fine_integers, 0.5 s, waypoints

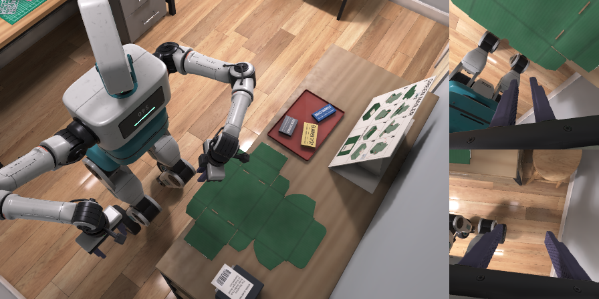R 349 -370 171, 0 0 -100, 0 -100 0, 78. L 408 -15 152, -29 -13 -95, 71 -69 -12, 22. Base. Camera 795 -418 1348, -28 39 -88, 79 62 2
34861,-36977,17129,-31407,-2,-22,7845,40756,-1503,15165,28430,12260,-5131,2222,0,0,0

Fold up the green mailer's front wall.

34851,-36956,17137,-31411,0,-3,4364,43819,591,13874,22795,19850,-8247,0,4,1,0
